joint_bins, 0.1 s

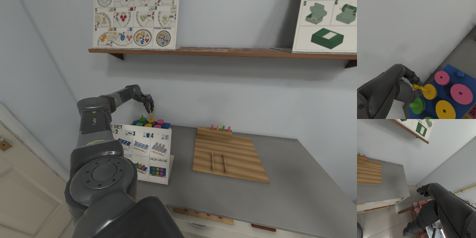R joints 126 50 -63 103 96 -115 55, 350 -233 588, 0 0 -100, 100 0 0, 96, tips 15 -12 123, 21 106 124, 4 106 125, -13 107 122, -28 104 102. L joints 75 87 -85 47 107 -47 -20, 365 790 191, -1 0 -100, -90 -43 1, 7, tips 15 -35 125, 24 -55 126, 7 -58 125, -10 -40 64, -21 -39 58. Torso joints 393. Base. Head 50 35. Camera 46 70 662, 52 63 -58, 77 -64 0

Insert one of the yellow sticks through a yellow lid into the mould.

128 128 128 128 128 128 128 255 128 128 128 128 128 128 128 128 128 128 128 128 128 128 128 128 128 128 128 128 128 128 8 128 128 128 128 128 128 128 128 128 128 128 128 128 128 128 128 128 128 128 128 128
